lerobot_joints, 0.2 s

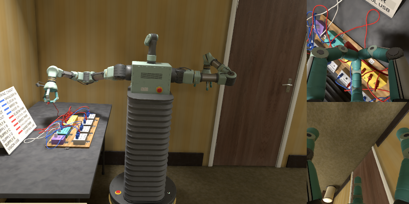R joints 97 101 -68 129 -133 148 151, 232 -474 307, 0 0 -100, 100 0 0, 142, tips 0 -82 147, 71 41 147, -71 41 147. L joints 67 43 91 91 -64 -101 139, -11 708 185, -52 -1 -86, 42 87 -26, 2, tips 0 9 133, 7 -4 129, -7 -7 134. Torso joints 348. Base. Camera -1734 145 719, 96 -10 -27, -8 -99 7
{"right_j1.pos": 96.6, "right_j2.pos": 100.6, "right_j3.pos": -67.9, "right_j4.pos": 128.6, "right_j5.pos": -132.7, "right_j6.pos": 148.4, "right_j7.pos": 150.8, "right_grip.pos": 100, "right_thumb_x.pos": 0.0, "right_thumb_y.pos": -81.8, "right_thumb_z.pos": 146.7, "right_index_x.pos": 70.7, "right_index_y.pos": 40.8, "right_index_z.pos": 146.7, "right_middle_x.pos": -70.7, "right_middle_y.pos": 40.8, "right_middle_z.pos": 146.7, "left_j1.pos": 66.8, "left_j2.pos": 43.0, "left_j3.pos": 90.7, "left_j4.pos": 90.7, "left_j5.pos": -64.5, "left_j6.pos": -101.4, "left_j7.pos": 138.7, "left_grip.pos": 1, "left_thumb_x.pos": 0.0, "left_thumb_y.pos": 8.5, "left_thumb_z.pos": 132.9, "left_index_x.pos": 7.5, "left_index_y.pos": -4.2, "left_index_z.pos": 128.8, "left_middle_x.pos": -6.8, "left_middle_y.pos": -6.7, "left_middle_z.pos": 133.7, "t1.pos": 347.5, "forward.pos": 0.0, "left.pos": 0.0, "turn_left.pos": 0.0}

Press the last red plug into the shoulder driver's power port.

{"right_j1.pos": 96.6, "right_j2.pos": 100.6, "right_j3.pos": -67.9, "right_j4.pos": 128.5, "right_j5.pos": -132.7, "right_j6.pos": 148.4, "right_j7.pos": 150.8, "right_grip.pos": 100, "right_thumb_x.pos": 0.0, "right_thumb_y.pos": -81.8, "right_thumb_z.pos": 146.7, "right_index_x.pos": 70.7, "right_index_y.pos": 40.8, "right_index_z.pos": 146.8, "right_middle_x.pos": -70.7, "right_middle_y.pos": 40.8, "right_middle_z.pos": 146.8, "left_j1.pos": 68.5, "left_j2.pos": 43.6, "left_j3.pos": 88.6, "left_j4.pos": 90.9, "left_j5.pos": -65.2, "left_j6.pos": -102.6, "left_j7.pos": 138.3, "left_grip.pos": 0, "left_thumb_x.pos": 0.0, "left_thumb_y.pos": 3.5, "left_thumb_z.pos": 129.5, "left_index_x.pos": 6.7, "left_index_y.pos": -3.3, "left_index_z.pos": 128.8, "left_middle_x.pos": 0.2, "left_middle_y.pos": 0.2, "left_middle_z.pos": 127.5, "t1.pos": 347.5, "forward.pos": 0.0, "left.pos": 0.1, "turn_left.pos": 0.0}
